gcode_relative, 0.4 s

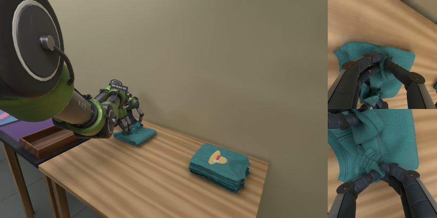R 478 352 56, 27 -14 -95, 22 -95 20, 0, tips 0 -12 144, 12 3 146, -12 1 147. L 576 409 55, 20 -28 -94, 54 -77 35, 0, tips 0 9 145, 12 -8 147, -12 -8 146. Base. Camera 117 -500 557, 53 76 -38, 83 -56 3

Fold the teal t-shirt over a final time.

T1 G91 G1 X5.1 Y-9.7 Z18.2 A0.2 B0.4 C0.0 S0.0
T2 G91 G1 X5.6 Y-12.9 Z17.5 A1.5 B1.4 C0.0 S0.0
